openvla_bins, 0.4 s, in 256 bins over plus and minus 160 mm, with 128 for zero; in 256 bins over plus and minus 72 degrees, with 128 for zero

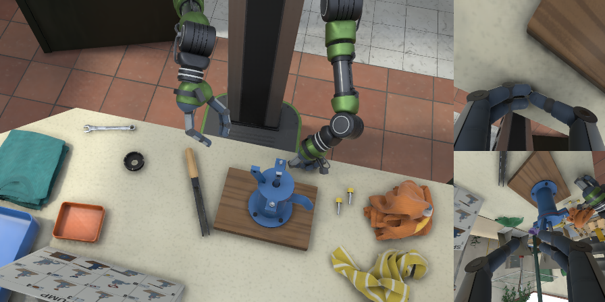R -30 -39 1091, 43 82 37, 79 -54 29, 30, tips 0 -24 146, 12 22 146, -12 23 147. L 246 51 1408, -9 48 87, -96 19 -20, 0, tips 0 9 129, 12 -7 131, -12 -8 131. Camera 1277, 1 -46 -89

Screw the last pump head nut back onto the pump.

128 128 128 128 128 128 61 128 128 128 128 128 128 128 128 128 129 108 90 128 128 128 0 128 127 128 128 129 128 128 129 128
